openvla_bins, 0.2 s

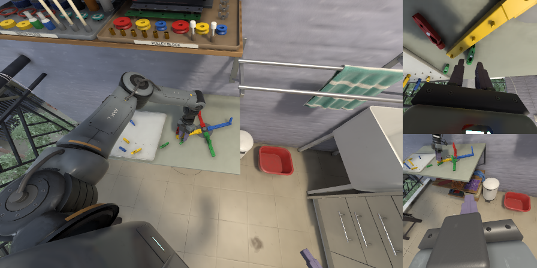R 348 400 445, -27 -57 77, 95 -27 14, 0. L -115 22 842, -29 73 62, 79 54 -28, 28. Base. Camera 807, 0 -45 -89

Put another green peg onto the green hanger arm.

128 128 128 128 128 128 0 127 130 130 128 128 128 77 128 128 128
